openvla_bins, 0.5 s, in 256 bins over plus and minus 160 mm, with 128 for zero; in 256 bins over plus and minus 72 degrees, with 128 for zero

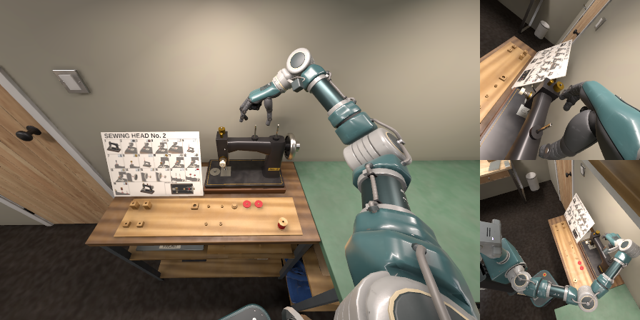R 58 -151 605, -11 71 70, -99 -14 -2, 77, tips 18 -2 125, 20 99 125, 4 82 124, -10 40 66, -21 39 59. Base. Head -21 44. Camera 653, 0 -72 -69

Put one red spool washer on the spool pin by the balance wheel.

127 133 127 129 129 129 248 126 131 129 129 125 129 129 128 128 128 128 128 128 128 128 128 128 128 128 128
